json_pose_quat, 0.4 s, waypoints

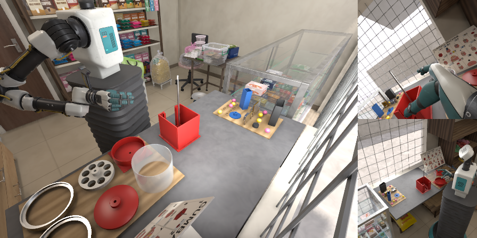R 291 -174 249, 72 67 -19, 70 -66 28, 96, tips 15 -12 123, 23 106 124, 6 106 125, -10 40 66, -22 39 60. Base. Camera 743 -619 584, -36 71 -61, 90 43 -3
{"arm": {"position": [0.291, -0.174, 0.249], "rotation": [0.147, -0.670, -0.384, -0.618], "gripper": 0.096, "thumb": [0.015, -0.012, 0.123], "index": [0.023, 0.106, 0.124], "middle": [0.006, 0.106, 0.125], "ring": [-0.010, 0.040, 0.066], "little": [-0.022, 0.039, 0.060]}, "base": [0.000, 0.000, 0.000]}

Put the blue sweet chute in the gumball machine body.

{"arm": {"position": [0.290, -0.175, 0.249], "little": [-0.021, 0.039, 0.060]}, "base": [-0.017, 0.050, 0.143]}
